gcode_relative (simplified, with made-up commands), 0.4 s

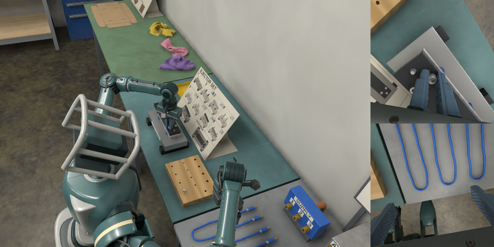R 383 -252 247, 0 0 -100, 0 -100 0, 110. L 397 296 148, 0 -1 -100, -63 78 0, 11. Base. Camera 15 -673 1140, 32 66 -68, 92 -39 5

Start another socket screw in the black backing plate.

T2 G91 G1 X0.0 Y-0.3 Z-0.1 A-0.4 B0.1 C-47.0 S0.0
